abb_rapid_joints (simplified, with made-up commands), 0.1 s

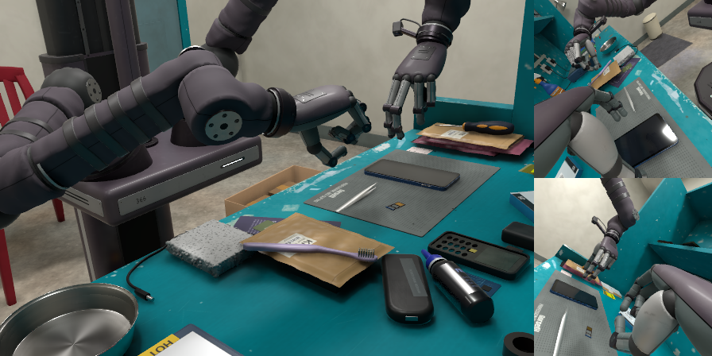R joints 55 86 102 109 -66 46 -28, 636 -46 881, 19 58 -79, 24 75 61, 0, tips 17 30 121, 17 54 123, 7 35 79, -9 32 70, -22 32 62. L joints -7 31 -10 80 24 70 -98, 602 194 857, 0 -1 -100, -5 100 -1, 87, tips 15 9 140, 24 -93 141, 6 -93 141, -9 -32 70, -22 -31 62. Torso joints 363. Camera 1054 -662 1136, -65 67 -37, 73 68 -7
T_ROB_R: MoveAbsJ [55.4,86.5,101.8,108.6,-65.8,46.3,-28.0], v10, fine, tool0;
T_ROB_R: g_MoveTo 0.0;
T_ROB_R: Set_thumb [16.8,30.0,121.5];
T_ROB_R: Set_index [16.6,54.1,123.3];
T_ROB_R: Set_middle [6.8,34.9,79.2];
T_ROB_R: Set_ring [-9.0,31.8,69.6];
T_ROB_R: Set_little [-21.9,32.1,62.5];
T_ROB_L: MoveAbsJ [-7.1,31.0,-9.7,80.0,24.3,69.7,-97.6], v10, fine, tool0;
T_ROB_L: g_MoveTo 86.8;
T_ROB_L: Set_thumb [14.6,9.0,139.9];
T_ROB_L: Set_index [23.8,-92.6,140.7];
T_ROB_L: Set_middle [6.3,-93.0,140.8];
T_ROB_L: Set_ring [-8.8,-32.1,70.0];
T_ROB_L: Set_little [-22.3,-31.5,62.2];
Set_torso [362.8];

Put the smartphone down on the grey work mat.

T_ROB_R: g_MoveTo 0.1;
T_ROB_R: Set_thumb [17.0,30.7,121.5];
T_ROB_R: Set_index [16.8,53.1,122.5];
T_ROB_R: Set_middle [6.5,34.5,79.1];
T_ROB_R: Set_ring [-9.1,31.8,69.7];
T_ROB_R: Set_little [-21.9,32.0,61.8];
T_ROB_L: MoveAbsJ [-7.0,27.3,-10.0,80.4,23.3,73.0,-96.5], v300, fine, tool0;
T_ROB_L: g_MoveTo 87.0;
T_ROB_L: Set_index [23.8,-93.1,140.1];
T_ROB_L: Set_middle [6.2,-93.3,140.8];
T_ROB_L: Set_ring [-8.8,-32.1,70.1];
T_ROB_L: Set_little [-22.4,-31.4,62.3];
